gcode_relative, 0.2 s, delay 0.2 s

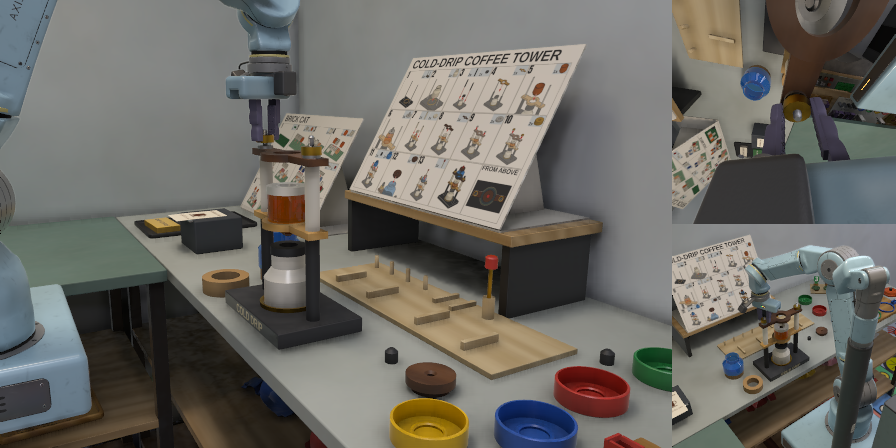R 500 61 1084, 0 0 -100, -92 -40 0, 26. Camera 115 -840 1146, 48 85 -21, 87 -49 0

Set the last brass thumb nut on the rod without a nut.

G91 G1 X-0.7 Y-5.1 Z-0.1 A0.0 B0.0 C-21.1 S17.1
